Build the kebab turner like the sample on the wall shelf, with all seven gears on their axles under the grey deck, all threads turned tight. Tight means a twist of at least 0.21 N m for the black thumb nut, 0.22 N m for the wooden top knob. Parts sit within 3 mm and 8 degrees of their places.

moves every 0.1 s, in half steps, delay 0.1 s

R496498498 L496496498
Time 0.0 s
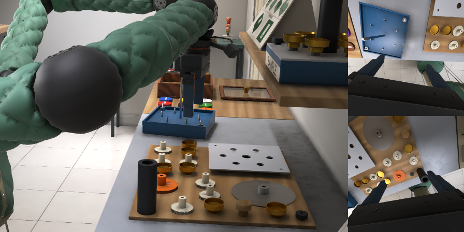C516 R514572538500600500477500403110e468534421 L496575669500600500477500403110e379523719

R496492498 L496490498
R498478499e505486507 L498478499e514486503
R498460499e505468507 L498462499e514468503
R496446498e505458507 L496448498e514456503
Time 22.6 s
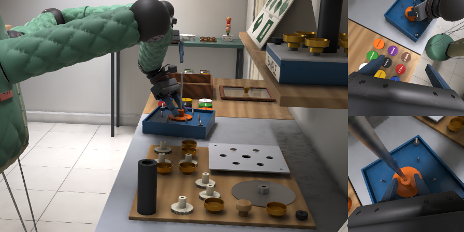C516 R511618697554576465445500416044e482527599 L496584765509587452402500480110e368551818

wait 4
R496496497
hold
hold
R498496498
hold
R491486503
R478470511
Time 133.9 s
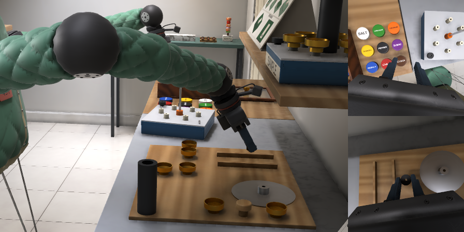C516 R555610591550587506512500401027e462527484 L497591751530594487461500408046e373571818

R458486607500480502500e539490561 L496506477503462507500
R458488607500478502500e538494563 L496506477501460506500
R458486607502478502500e538494565 L496504477501460506500
R458486607500478502500 L494504477501460506500
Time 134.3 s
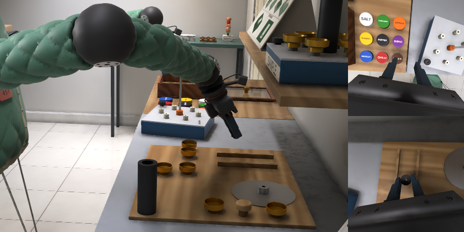C516 R547607614547587513527500404027e469524496 L496593746528596496489499401046e379567818

R459488601499480504500 L496504477501462506500
R458488607499478504500 L496504475501462506500
R459488605500478502500e534500575 L496504477499462506500
R457490604500478502500e533498580 L494504477499462506500
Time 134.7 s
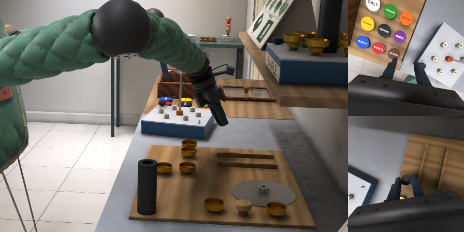C516 R539606636542589519542500409027e475522510 L496594742524597504517500401046e385562817

R457492604500478502500e533502582 L492504476499460506500
R459498603500478502500e533510582 L494504475497460506500
R459506605500474502500e533518582 L494506475497460506500
R462512595500474502500e530522578 L496506477497462506500
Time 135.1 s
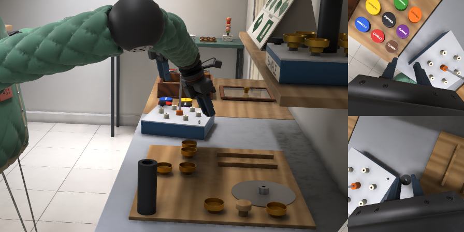C516 R530606658537589525556500417027e481522526 L495596737518598509545500411046e392558816

R468520574500478502500 L494506475497462506500
R478522547500484502500 L494506475497462506500e534478491
R489514518500490502500 L494506477495462505500e530480491
L494504477495460503500e528480490
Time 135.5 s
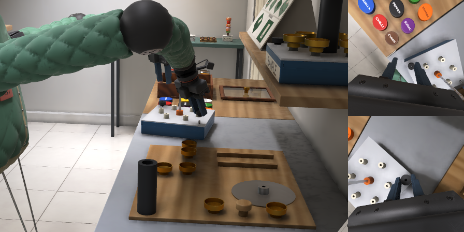C516 R526610670532590529566500425027e484525534 L494598732511599510568500426046e398554814

R496496497 L494506477495460503500
R496496499 L496506477495460503500
L495510481495462503500
L495510481495462503500
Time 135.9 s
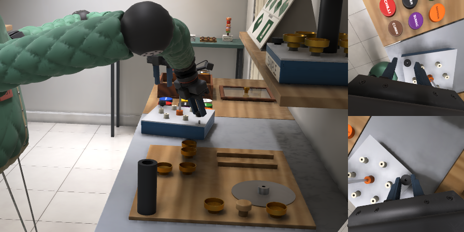C516 R526610670532590529567500425027e484525534 L493600728506599509586500449046e402552813

L495508481493462503500
L497508481493462503500
L497510483494462501500
L496512485496460501500
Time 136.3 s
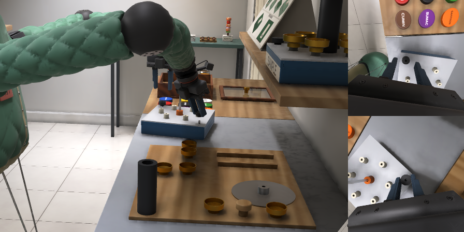C516 R526610670532590529567500425027e484525534 L493603725501600506597500475046e404551812

L496512487494460501500e511496496
L498512488494462499500e509494495
L497512491496462499500
L497514493496464499500
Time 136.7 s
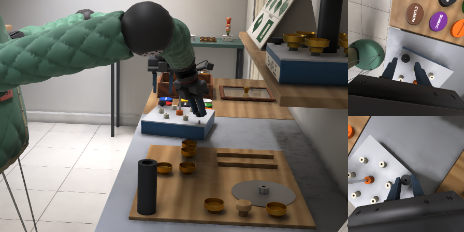C516 R526610670532590529567500425027e484525534 L493607723500600502600500504046e405551812

L497512495496470499500
L497510495496478499500
L498512498498488500500
L498516498
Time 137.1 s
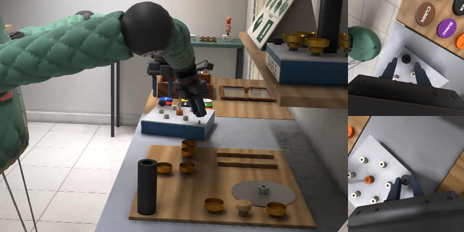C516 R526610670532590529567500425027e484525534 L493610722500600500598500520046e404553812

L498520498
L498522498
L498522500
L498516500
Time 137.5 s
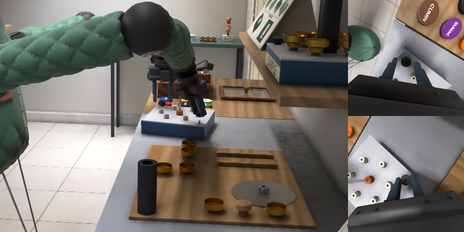C516 R526610670532590529567500425027e484525534 L493615722500600500598500520046e405554812

L496508497
L496502497
hold
L498496498
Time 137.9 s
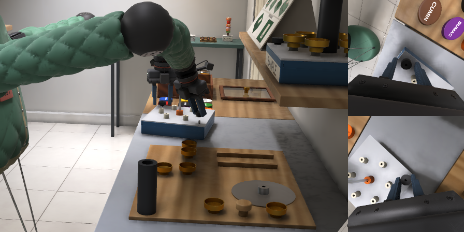C516 R526610670532590529567500425027e484525534 L493617722500600500598500520046e405554812

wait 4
L500498500
hold
L498496498
hold
R498500498
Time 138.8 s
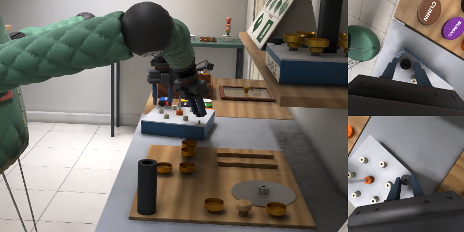C516 R526610670532590529567500425027e484525534 L493617722500600500598500520046e405554812

R498506498
R496510497
R496512497
R498514498
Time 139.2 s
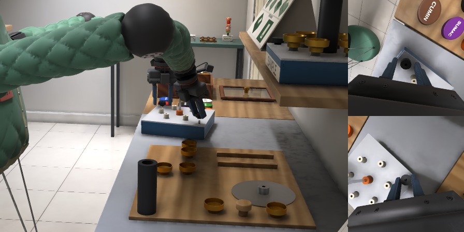C516 R526613669532590529567500425027e485527534 L493617722500600500598500520046e405554812

R498518500
R498514500
R496506497
hold
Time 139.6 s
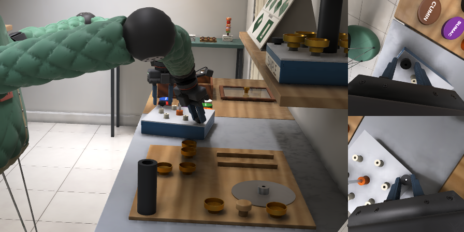C516 R526616670532590529566500425027e485528535 L493617722500600500598500520046e405554812

hold
R496500497500500500519
hold
hold
R498498500
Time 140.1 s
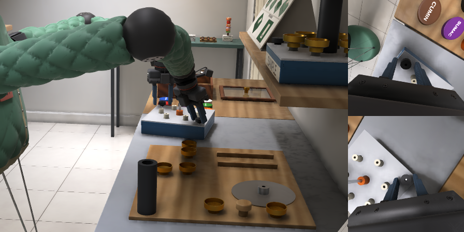C516 R526616670532590529566500425046e485528535 L493617722500600500598500520046e405554812

hold
R498496498
hold
hold
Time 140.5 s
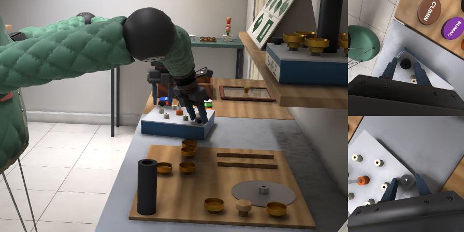C516 R526616670532590529566500425046e485528535 L493617722500600500598500520046e405554812

hold
R498498498492500509500
R498500498485500518500
R498500500480500521500
R496500499478500523500
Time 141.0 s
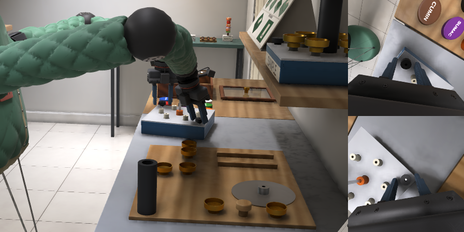C516 R526616669524594522566500425046e486528539 L493616722500600500598500520046e405554812

R496498497480500523500
R496496497480500523500
R497496495480500523500
R496496497480500521500
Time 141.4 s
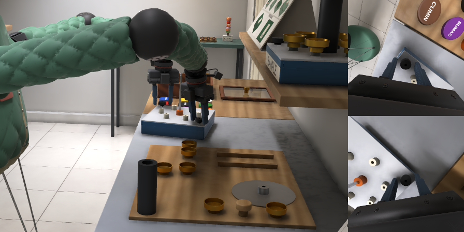C516 R525617669508599508567500425046e488530548 L493617722500600500598500520046e405554812

R496498497488500514500
hold
hold
R498496498
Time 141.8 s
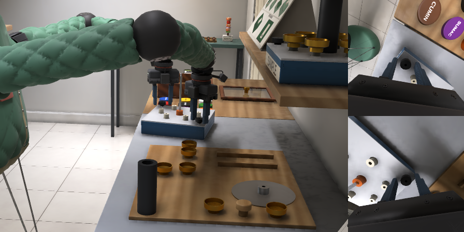C516 R525617669500600500567501425046e488531551 L493617722500600500598500520046e405554812

R498496500500500500468 L498498498500498500468
R498498500 L498498500
hold
hold
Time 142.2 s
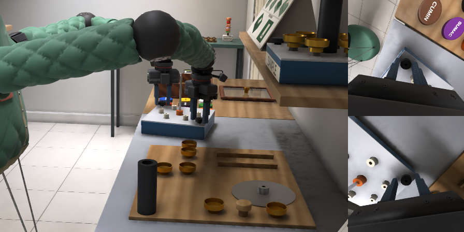C516 R525617669499600500567501425031e488531551 L493617722500600500598500521027e405554812

hold
hold
R498496498500508498500e502500514 L498496500500508500500
R498498498500544498500e499490518 L498498498500546500500
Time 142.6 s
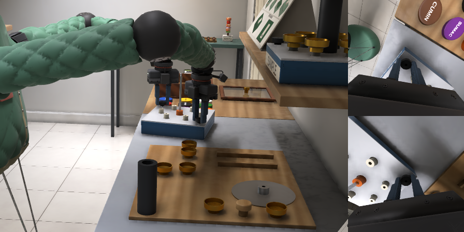C516 R525617669500600500565501424027e488530551 L493617722500600500598500519027e405554812

R498498498498582500500 L498498498500586500500
R498500498498602500500 L498500498500606500500e509496497
R496500497498608500500e494476525 L498500498500610500500
R496500497500608500500 L498500498500612500500
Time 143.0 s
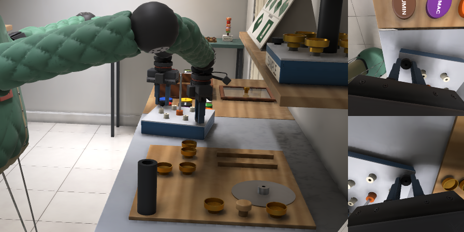C516 R525617669500600500504500400027e487524554 L493617722500600500588500452027e405554812

R496500497498608500500e493474529 L498500498498610500500
R496500497498608500500 L498500498500610500500
R496500497498608500500e491474533 L498500498500610500500
R496500497500608502500 L499500496500612500500e509498497
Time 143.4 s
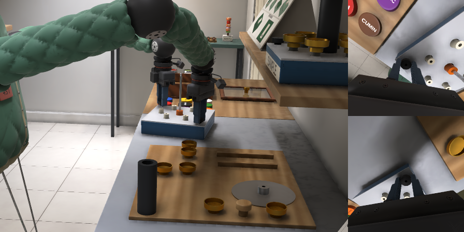C516 R525617669500600500432500426027e484517557 L493617722500600500527500404027e405554812

R496500497500608502500 L499500496500612500500
R496500497498606502500e487470540 L499500496498610500500
R496500497498608502500 L499500496500612500500
R496500499498606500500 L499500496500610500500e509498497
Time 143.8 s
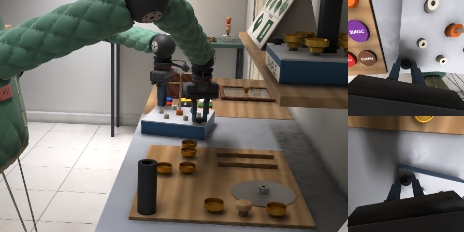C516 R525617669499600501400499495027e480508563 L493617722500600501449500414027e405555812

R496500497498608502500 L499500496500612502500
R496500497500606502500e482470550 L499500496500608502500
R496500497500606500500 L499500496498610500500e507496495
R496500497498610500500 L499500496498612500500
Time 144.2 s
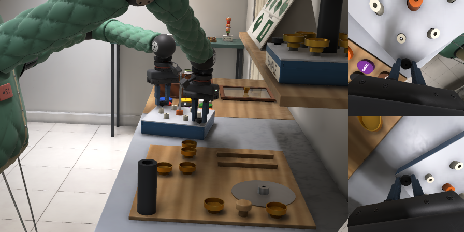C516 R525617669500600501426499567027e475498570 L493617722500600501403500476027e405554812

R496500499498608502500 L499500496500612502500
R498500498500608502500 L499500496500610502500
R498500498500608500500e473472567 L499500496500612502500e506500499
R498500498500606500500 L499500496498610500500
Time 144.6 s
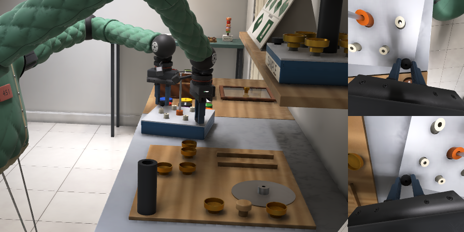C516 R525617669499600501495499600027e468490580 L493617722500600501416500554027e405555812

R498500498498608500500 L497500495500612502500
R498500498498608500500 L497500495500612502500e506502499
R498500498500606500500 L497500495498610500500
R498500498498602500500e476496563 L497500495500606500500e504498499
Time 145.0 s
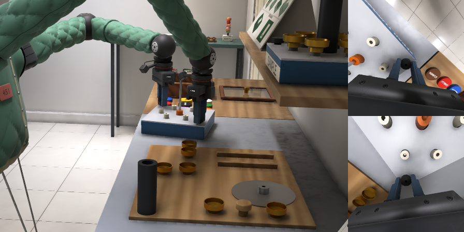C516 R525617669500600501566499575027e460482593 L493617722500600501480499598027e405555812

R498500498498600502500e491508541 L497500495500604502500
R498500498500598502500e505514521 L497500495500602502500
R498500498500600500500e508514515 L497500495500602502500
R498500498500572500500 L497500495500574500500
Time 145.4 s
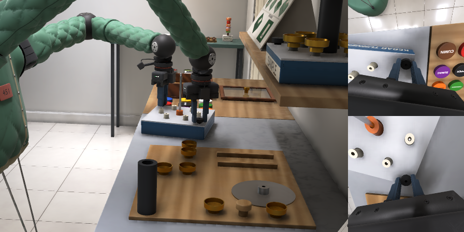C516 R525617669500600501599500512027e457481597 L493617722500600501552499586027e406554812

R498500498500536500500 L496500497500536500500
hold
hold
R498500498500498500510 L498500498500500500510
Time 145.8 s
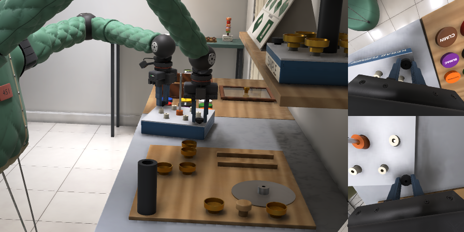C516 R525617669500600501600500496027e456480599 L493617722500600501565499576027e405555812

L498500498500500500509
hold
hold
R496496499500490500500e522522491 L496496497500490500500
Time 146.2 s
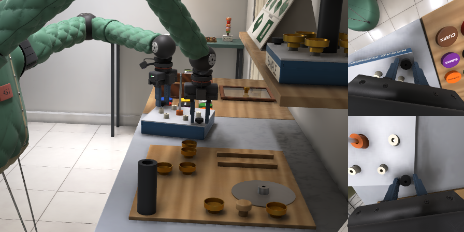C516 R526618669500600501600500497037e456480599 L493617722500600501565499576036e406555812

R494496499500452500500e562548431 L496496497500452500500
R496498497500414500500e602586373 L496496497500412500500
R501498494500396500500e602604373 L499498496500396500500
R503498496502394500500 L501498496500392500500
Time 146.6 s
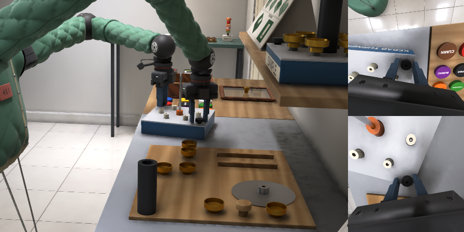C516 R525618669500600500588500547037e471492577 L493617722500600500518500598036e406554812

R498496502500394500500 L498498500500394500500
R495496503500392498500 L493496503500392500500
R496496501500392498500 L496496501500392498500e507496497
R497498495502392500500 L498496498500390500500
